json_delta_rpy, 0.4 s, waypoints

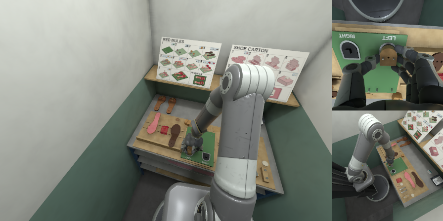R 450 54 864, -1 2 -100, 15 99 2, 40, tips 0 -31 176, 30 26 178, 0 32 178, -30 22 177. Base. Camera 19 168 1711, 67 10 -73, 15 -99 0

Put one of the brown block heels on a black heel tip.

{"arm": {"position": {"x": 0.1, "y": 0.0, "z": -8.7}, "grip": 0.16, "thumb": {"thumb_x": 0.0, "thumb_y": 8.6, "thumb_z": -2.3}, "index": {"index_x": 0.0, "index_y": -5.5, "index_z": -1.2}, "middle": {"middle_x": 0.0, "middle_y": -11.0, "middle_z": -2.9}, "ring": {"ring_x": 0.0, "ring_y": 0.6, "ring_z": 0.2}}, "base": {"forward": 0.0, "left": 0.0, "turn_left": -0.1}}
